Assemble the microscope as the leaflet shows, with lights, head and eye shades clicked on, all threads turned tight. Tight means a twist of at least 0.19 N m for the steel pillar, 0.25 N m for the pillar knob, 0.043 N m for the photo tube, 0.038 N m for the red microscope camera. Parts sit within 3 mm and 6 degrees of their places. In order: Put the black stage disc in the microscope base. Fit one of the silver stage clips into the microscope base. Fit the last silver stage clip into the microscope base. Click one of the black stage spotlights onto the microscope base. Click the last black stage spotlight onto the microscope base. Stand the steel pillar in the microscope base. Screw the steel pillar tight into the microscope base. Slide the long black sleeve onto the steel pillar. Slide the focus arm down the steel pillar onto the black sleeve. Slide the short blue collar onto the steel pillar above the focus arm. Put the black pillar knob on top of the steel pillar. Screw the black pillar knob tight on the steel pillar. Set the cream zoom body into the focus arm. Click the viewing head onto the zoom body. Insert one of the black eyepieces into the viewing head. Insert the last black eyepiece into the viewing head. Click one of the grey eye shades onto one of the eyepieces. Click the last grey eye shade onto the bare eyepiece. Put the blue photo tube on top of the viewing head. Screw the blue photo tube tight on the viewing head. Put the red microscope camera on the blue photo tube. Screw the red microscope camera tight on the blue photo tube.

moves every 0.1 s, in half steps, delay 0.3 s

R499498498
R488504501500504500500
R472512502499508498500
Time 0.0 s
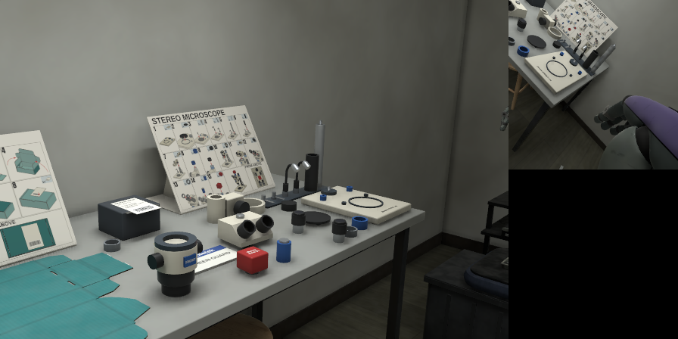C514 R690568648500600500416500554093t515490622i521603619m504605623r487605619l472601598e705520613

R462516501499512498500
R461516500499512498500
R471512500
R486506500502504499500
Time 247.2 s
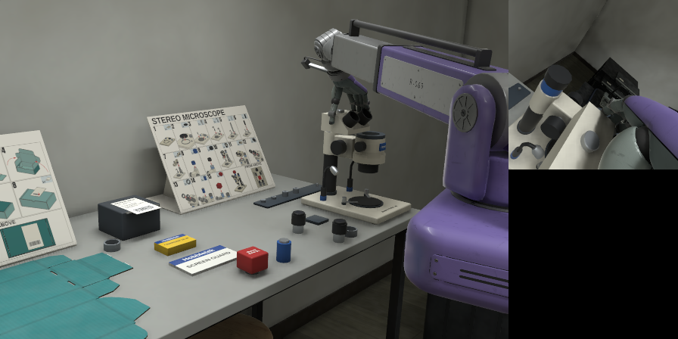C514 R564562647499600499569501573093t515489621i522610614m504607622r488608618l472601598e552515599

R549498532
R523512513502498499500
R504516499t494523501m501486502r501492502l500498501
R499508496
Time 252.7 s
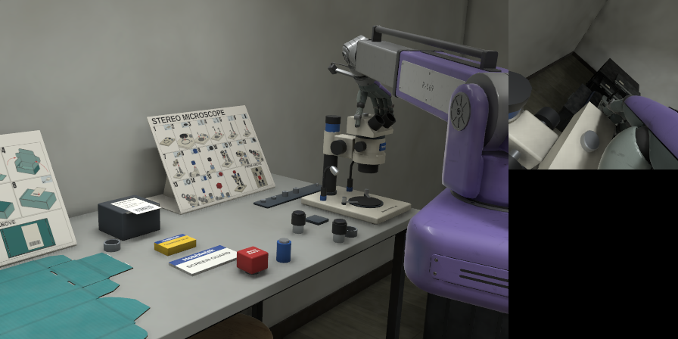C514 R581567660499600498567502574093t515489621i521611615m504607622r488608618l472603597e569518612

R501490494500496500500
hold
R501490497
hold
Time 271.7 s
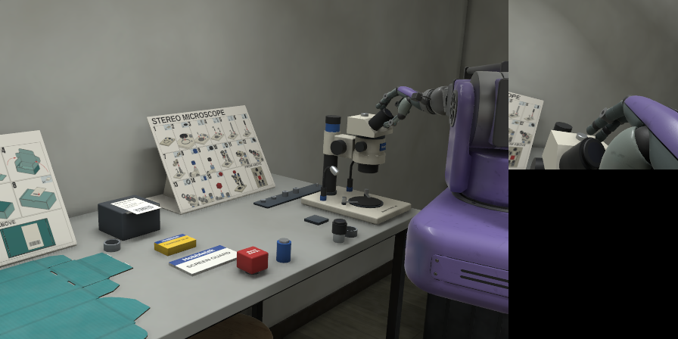C514 R589560643446570546488439578051t515514622i524580623m506580623r491531576l482532567e617541575

R521466471497500499500
R520464458496498498500
R504478442493492493500
R485496428488486489500
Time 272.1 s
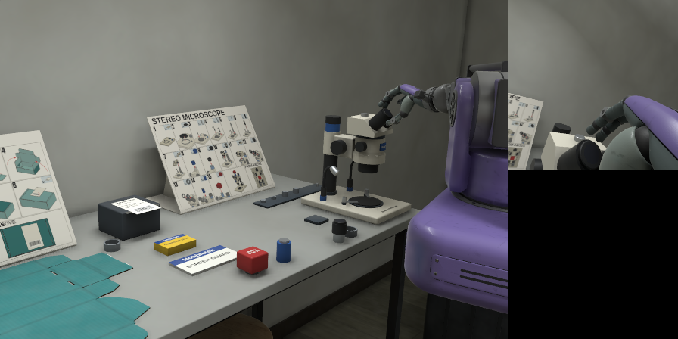C514 R591557641446570546488439578050t515515622i524580623m506580623r492531578l482532570e618539574

R460524420483480482500
R438552416479476476500
R426574420478472471500
R421590426479468466500
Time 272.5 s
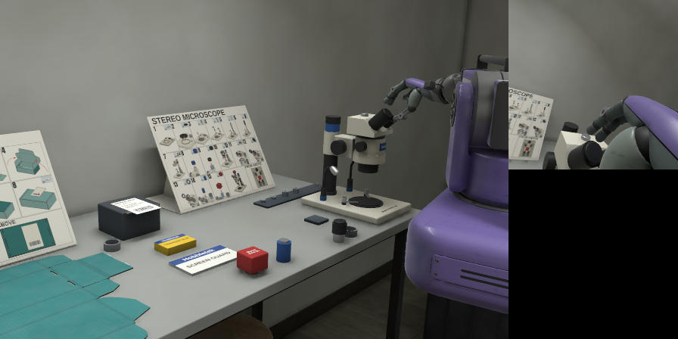C514 R590554629447576538480445581050t515515622i524580623m506580623r492531578l482532570e620533566

R422600435480464463500
R421604440483462461500
R423606444487462460500
R425604442491462458500
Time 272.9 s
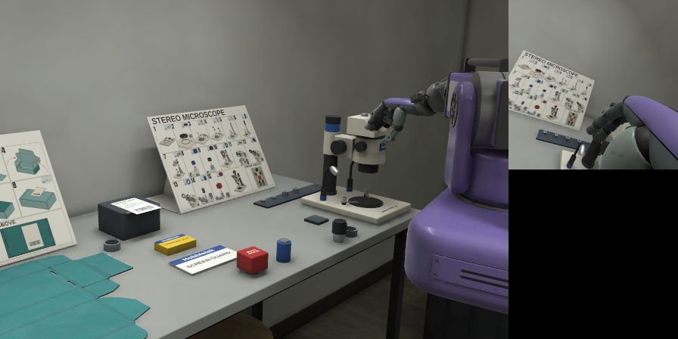C514 R576570613459589518454463581050t515515622i524580623m506580623r492531578l482532570e610535559

R430602444493464461500
R438594448496466466500
R450586459499472474500
R466574472499482481500
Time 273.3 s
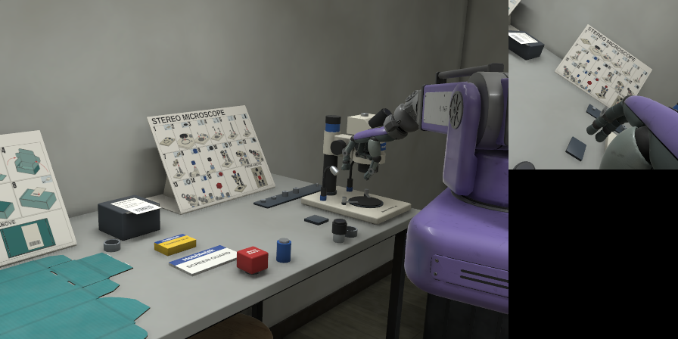C514 R562592601483598503428486568050t515515622i524580623m506580623r492531578l482532570e595543559

R482560484499490491500
R493544493499496496500
R499526498
R502510499500500500500
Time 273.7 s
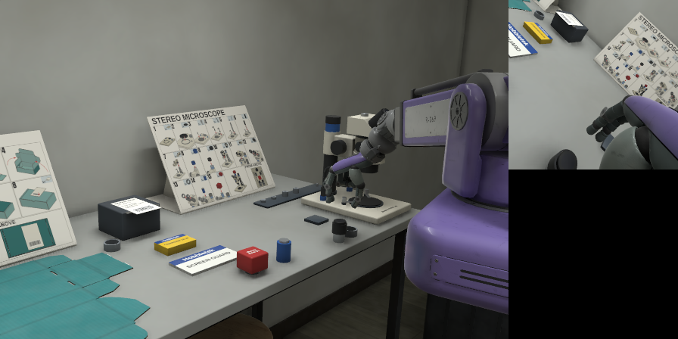C514 R554609593499600500416499555050t515515622i524580623m506580623r492531578l482532570e583553557

hold
hold
hold
hold
